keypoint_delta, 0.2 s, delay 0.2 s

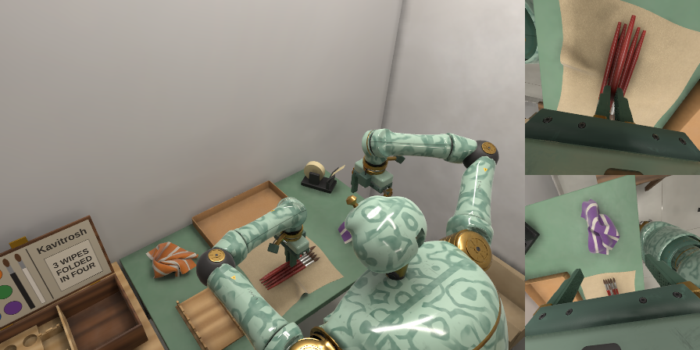R 294 886 946, -1 100 0, 58 0 -82, 110. L 51 1037 836, 0 100 -1, -60 1 80, 9. Base. Camera 1087, -2 64 77, 100 4 0

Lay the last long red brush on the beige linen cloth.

R500500500 L499525500505499500499500507 B500500500
